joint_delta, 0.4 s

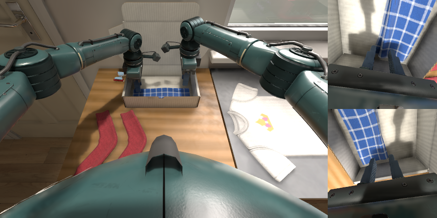R joints 77 8 -83 44 78 -84 -53, 602 -87 73, 0 1 -100, 100 0 0, 30. L joints 78 10 -95 44 86 -76 -55, 600 110 37, 0 0 -100, -100 0 0, 30. Torso joints 390. Base. Head 0 53. Camera 104 0 529, 60 0 -80, 0 -100 0

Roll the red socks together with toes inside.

R538563497682524443644500 L537518516539506458517500 B500500500
